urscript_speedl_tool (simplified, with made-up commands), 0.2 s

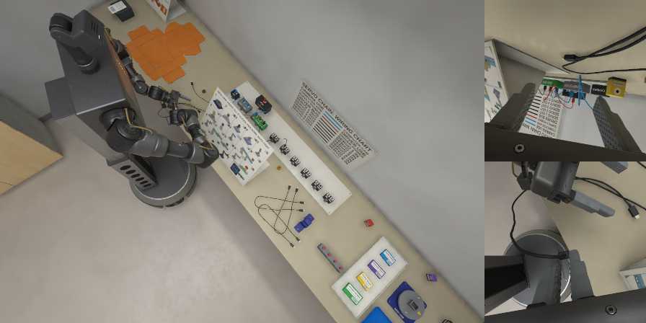R -307 1362 732, -18 88 44, 92 -1 40, 12. L -261 1427 866, 88 47 -8, 9 0 100, 72. Base. Camera 2284, 6 94 32, 100 -6 0

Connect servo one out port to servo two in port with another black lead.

right: speedl(in_tool([0.000, 0.000, 0.000, 0.00, 0.00, 0.00]), a=5)
right: rq_move(255)
left: speedl(in_tool([-0.004, 0.012, 0.015, 0.23, 0.00, 0.12]), a=5)
left: rq_move(87)
set_base([0.000, 0.000, 0.00])
